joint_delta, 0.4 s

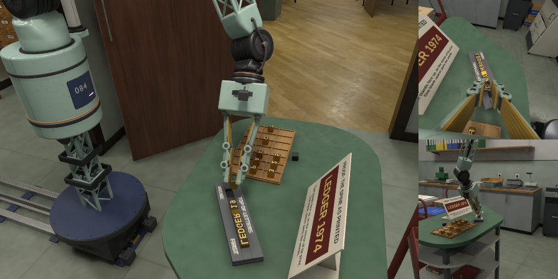R joints 4 58 98 -66 39 -39, 847 -256 92, 4 -58 -82, -100 -6 0, 19. Torso joints 249. Camera 1049 -858 647, -33 75 -57, 93 37 -6

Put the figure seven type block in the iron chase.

R533478594193405599481
